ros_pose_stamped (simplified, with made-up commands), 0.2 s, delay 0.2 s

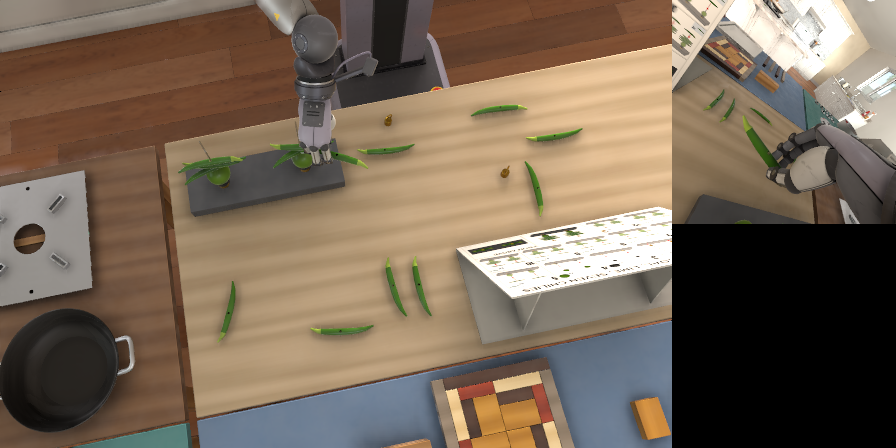R 562 -278 210, 7 5 -100, 94 -34 5, 6, tips 13 30 105, 20 50 105, 5 48 105, -8 36 47. Base. Camera 984 -310 1109, -31 3 -95, 19 98 -3
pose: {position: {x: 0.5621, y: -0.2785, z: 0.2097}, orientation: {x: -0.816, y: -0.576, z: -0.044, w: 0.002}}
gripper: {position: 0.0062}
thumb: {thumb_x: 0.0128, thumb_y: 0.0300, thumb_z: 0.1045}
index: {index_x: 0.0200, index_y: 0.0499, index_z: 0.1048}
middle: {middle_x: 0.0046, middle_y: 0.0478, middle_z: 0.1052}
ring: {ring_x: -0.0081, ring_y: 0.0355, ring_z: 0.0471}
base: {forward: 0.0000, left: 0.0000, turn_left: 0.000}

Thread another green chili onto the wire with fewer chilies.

pose: {position: {x: 0.5070, y: -0.3369, z: 0.2546}, orientation: {x: -0.677, y: -0.734, z: -0.045, w: 0.011}}
gripper: {position: 0.0000}
thumb: {thumb_x: 0.0139, thumb_y: 0.0440, thumb_z: 0.0992}
index: {index_x: 0.0192, index_y: 0.0444, index_z: 0.1033}
middle: {middle_x: 0.0045, middle_y: 0.0410, middle_z: 0.1022}
ring: {ring_x: -0.0081, ring_y: 0.0356, ring_z: 0.0470}
base: {forward: 0.0000, left: 0.0001, turn_left: 0.000}
